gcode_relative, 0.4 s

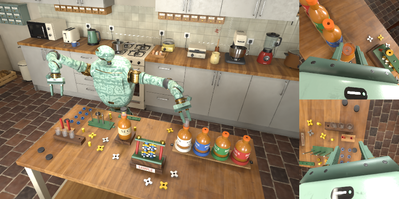R 577 -211 318, 37 10 -92, 31 -95 2, 58. L 522 746 259, 46 47 -75, 70 -71 -1, 37. Base. Camera 1613 782 1106, -81 -22 -54, -28 96 2

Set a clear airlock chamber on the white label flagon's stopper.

T2 G91 G1 X-1.0 Y-0.9 Z6.2 A-0.3 B0.2 C0.0 S53.6
